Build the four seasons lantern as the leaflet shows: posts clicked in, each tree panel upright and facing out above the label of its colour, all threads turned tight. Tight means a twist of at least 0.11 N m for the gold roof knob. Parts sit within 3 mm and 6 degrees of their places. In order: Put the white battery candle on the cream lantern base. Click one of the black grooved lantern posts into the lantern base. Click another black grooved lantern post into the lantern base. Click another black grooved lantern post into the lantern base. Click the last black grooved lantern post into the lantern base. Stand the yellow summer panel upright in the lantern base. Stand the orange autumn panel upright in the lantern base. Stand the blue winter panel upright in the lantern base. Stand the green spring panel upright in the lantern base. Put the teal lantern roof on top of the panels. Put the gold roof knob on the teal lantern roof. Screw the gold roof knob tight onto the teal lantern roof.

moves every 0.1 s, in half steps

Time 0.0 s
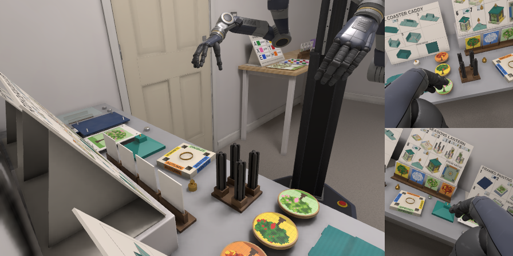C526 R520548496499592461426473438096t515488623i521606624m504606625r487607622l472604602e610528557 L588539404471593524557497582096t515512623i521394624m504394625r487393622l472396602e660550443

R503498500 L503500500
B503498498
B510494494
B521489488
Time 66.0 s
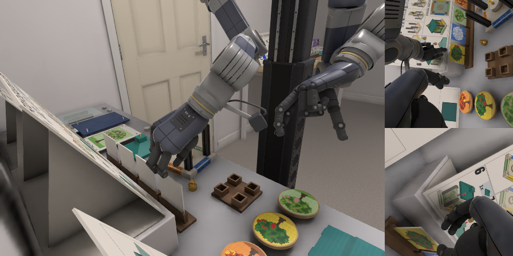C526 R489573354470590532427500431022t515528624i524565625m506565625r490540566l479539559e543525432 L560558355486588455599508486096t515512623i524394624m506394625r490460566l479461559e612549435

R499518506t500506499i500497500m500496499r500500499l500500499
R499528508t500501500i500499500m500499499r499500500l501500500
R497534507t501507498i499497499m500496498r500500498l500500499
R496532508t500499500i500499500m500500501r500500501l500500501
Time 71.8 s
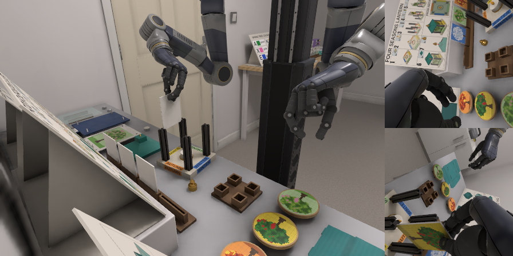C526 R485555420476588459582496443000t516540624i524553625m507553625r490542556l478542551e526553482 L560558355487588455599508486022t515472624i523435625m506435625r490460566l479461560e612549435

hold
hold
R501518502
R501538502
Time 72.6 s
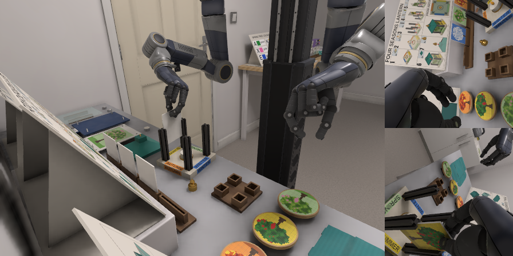C526 R485570420476588459582496443000t516540624i524553625m507553625r490542556l478542551e528553494 L560558355487588455599508486022t515472624i523435625m506435625r490460566l479461560e612549435

R501550502
R501538502
R501528502
R502518503
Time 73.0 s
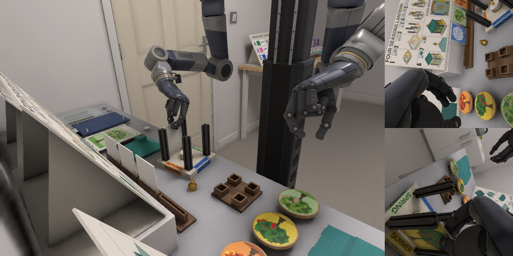C526 R485579420476588459582496443000t516540624i524553625m507553625r490542556l478542551e529552500 L560558355487588455599508486022t515472624i523435625m506435625r490460566l479461560e612549435

R502508503
R501502502
hold
hold
Rt501508498i499496499m499496498
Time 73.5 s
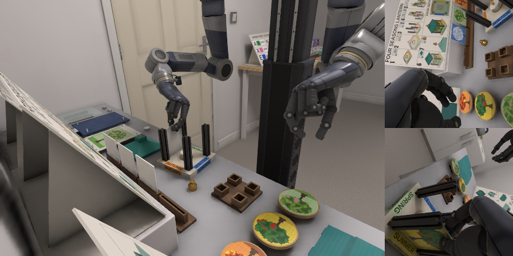C526 R485580420476588459582496443000t516540624i524553625m507553625r490542556l478542551e529552500 L560558355486588455599508486022t515472624i523435625m506435625r490460566l479461560e612549435

R500498500t499500500i500499500m500499500
Rt500498500i500501500m500502500
R501496502t500498500i500503500m500503500
R501478502t500497500i500505500m500504500
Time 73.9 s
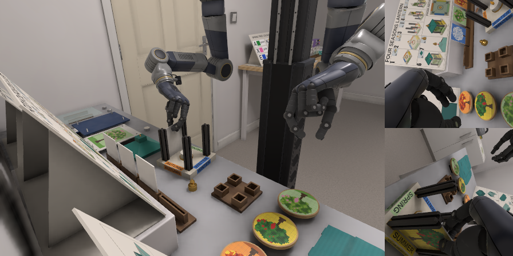C526 R485579420476588459582496443003t515537625i524555626m506555626r490542556l478542551e529552500 L560558355487588455599508486022t515472624i523435625m506435625r490460566l479461560e612549435

R501458502500504500500t500493500i500509500m500509500r500499502l500499501
R496452498502526499500t500492500i500509500m500510500l501498505
R488456494503548500500r500499506l500499503
R471472491501560502500t500496500r500499504l501499506
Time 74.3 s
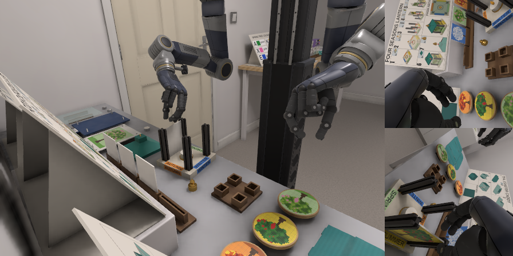C526 R482570419467589468566497425020t515530625i524565626m506565626r490541560l478540554e529552502 L560558355487588455599508486022t515472624i523435625m506435625r490460566l479461560e612549435

R456486487500562500500l500499504
R446498483500562500500r500500502
R439504480500562500500r500500502l500500502
R436506480502562499500r500500502
